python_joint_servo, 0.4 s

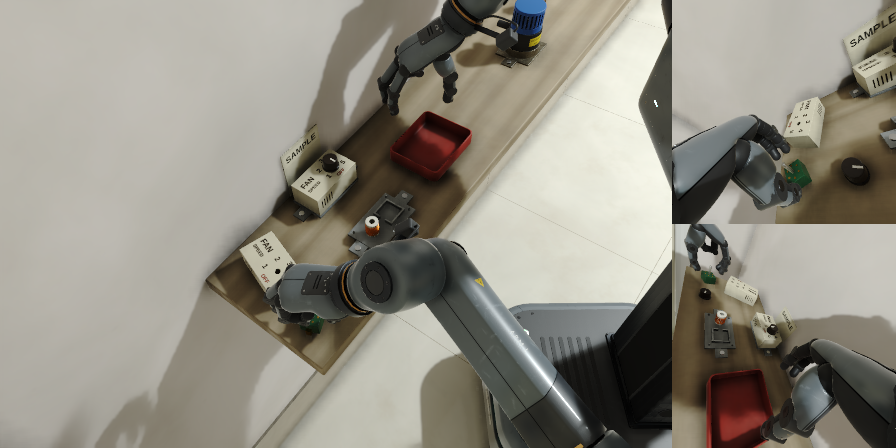R joints 87 109 -93 138 -112 47 -128, 423 -223 103, 0 -1 -100, 99 14 0, 74, tips 17 1 124, 28 92 125, 6 92 125, -13 40 67. L joints 30 51 -42 118 26 -65 48, 591 133 47, 13 -4 -99, -96 25 -14, 44, tips 17 -16 123, 26 -77 125, 6 -77 124, -13 -40 67. Torso joints 622. Base. Camera 476 476 737, 10 -58 -81, -99 -4 -9
right.servo_j([1.522, 1.898, -1.617, 2.416, -1.950, 0.825, -2.236])
right.gripper.move(0.074)
right.move_thumb(0.017, 0.001, 0.124)
right.move_index(0.028, 0.092, 0.125)
right.move_middle(0.006, 0.092, 0.125)
right.move_ring(-0.013, 0.040, 0.067)
left.servo_j([0.515, 0.894, -0.738, 2.065, 0.462, -1.136, 0.830])
left.gripper.move(0.044)
left.move_thumb(0.017, -0.016, 0.123)
left.move_index(0.026, -0.077, 0.125)
left.move_middle(0.006, -0.077, 0.124)
left.move_ring(-0.013, -0.040, 0.067)
torso.move(0.622)
base.move(0.000, 0.000, 0.000)

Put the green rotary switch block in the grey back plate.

left.servo_j([0.493, 0.878, -0.756, 2.037, 0.425, -1.101, 0.832])
left.gripper.move(0.031)
left.move_thumb(0.017, -0.022, 0.123)
left.move_index(0.025, -0.067, 0.125)
left.move_middle(0.006, -0.071, 0.124)
